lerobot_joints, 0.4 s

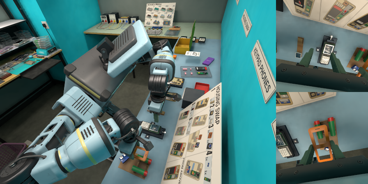R joints -13 116 65 126 111 -90 58, 418 -293 88, 1 1 -100, 0 -100 -1, 49. L joints 149 -3 -93 81 113 -90 83, 463 -94 110, 0 0 -100, 0 -100 0, 52. Torso joints 246. Base. Camera 597 -514 672, -36 65 -67, 91 40 -10
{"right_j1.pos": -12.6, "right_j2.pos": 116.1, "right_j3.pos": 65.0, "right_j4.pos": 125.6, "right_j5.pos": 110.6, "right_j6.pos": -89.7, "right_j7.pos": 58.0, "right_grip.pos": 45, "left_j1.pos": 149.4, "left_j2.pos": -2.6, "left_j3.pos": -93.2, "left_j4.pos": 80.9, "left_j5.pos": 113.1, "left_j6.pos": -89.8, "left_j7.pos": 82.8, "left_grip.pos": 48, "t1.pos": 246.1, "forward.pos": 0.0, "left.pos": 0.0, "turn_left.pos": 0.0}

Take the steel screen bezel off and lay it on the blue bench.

{"right_j1.pos": -11.3, "right_j2.pos": 111.7, "right_j3.pos": 63.6, "right_j4.pos": 124.8, "right_j5.pos": 108.9, "right_j6.pos": -92.7, "right_j7.pos": 53.9, "right_grip.pos": 36, "left_j1.pos": 146.0, "left_j2.pos": -7.2, "left_j3.pos": -96.4, "left_j4.pos": 79.8, "left_j5.pos": 110.7, "left_j6.pos": -85.2, "left_j7.pos": 85.6, "left_grip.pos": 48, "t1.pos": 246.9, "forward.pos": -0.2, "left.pos": 0.1, "turn_left.pos": 0.0}
